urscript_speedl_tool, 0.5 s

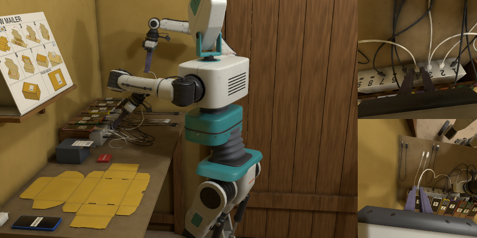R -183 415 2183, -20 98 2, -12 0 -99, 11. L -342 654 1931, -65 76 8, -13 0 -99, 25. Base. Camera 703, 0 31 95, 100 2 0

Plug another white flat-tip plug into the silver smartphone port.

speedl(in_tool([-0.013, 0.034, 0.033, 0.00, 0.00, 0.00]), a=5) # right
rq_move(255) # right
speedl(in_tool([0.000, 0.000, -0.059, 0.00, 0.00, 0.00]), a=5) # left
rq_move(206) # left
set_base([-0.001, 0.000, -0.001])
